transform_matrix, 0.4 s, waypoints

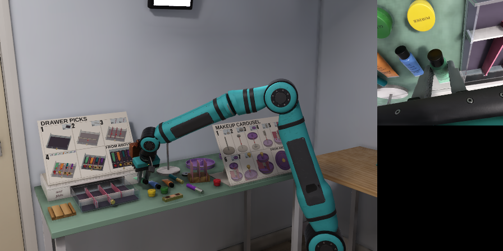R 773 297 62, 43 -12 -90, 27 96 0, 27. Base. Camera -419 1305 618, 66 -73 -20, -75 -67 -2
matrix: -0.863 0.272 0.426 0.773 0.243 0.962 -0.123 0.297 -0.443 -0.003 -0.896 0.062; gripper: 0.027
base: 0.000 0.000 0.000

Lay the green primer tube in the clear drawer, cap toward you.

matrix: -0.854 0.292 0.431 0.813 0.258 0.957 -0.136 0.391 -0.452 -0.005 -0.892 0.103; gripper: 0.023
